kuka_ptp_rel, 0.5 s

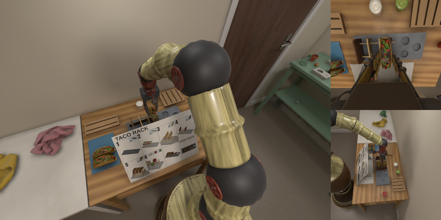R joints -11 14 25 93 0 47 2, 585 113 171, 0 0 -100, 15 -99 0, 38. Torso joints 255. Base. Camera 49 174 888, 58 -15 -80, -26 -97 0

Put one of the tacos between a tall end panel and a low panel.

PTP_REL {A1 -0.01, A2 2.29, A3 1.77, A4 -0.27, A5 0.02, A6 -3.77, A7 -0.02}
GRIP(36.0)
